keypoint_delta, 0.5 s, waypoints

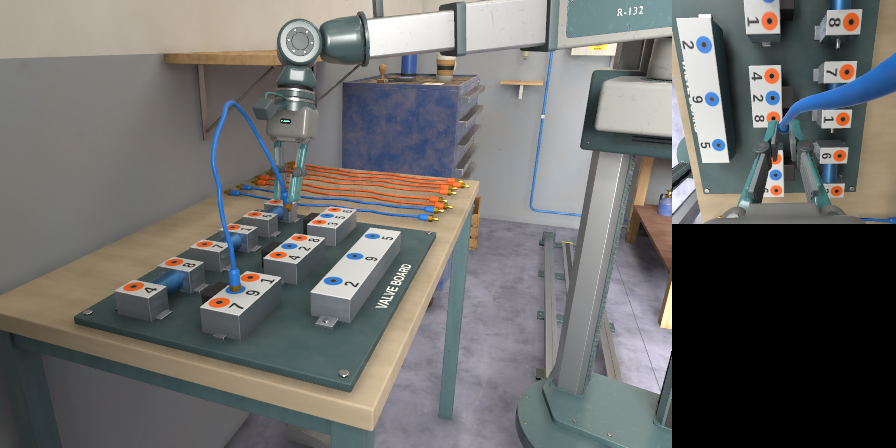R -79 229 788, -9 97 -23, -94 -1 34, 12. Base. Camera 355, 0 34 94, 100 0 0

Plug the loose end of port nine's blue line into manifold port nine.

R627523471425458434453459436
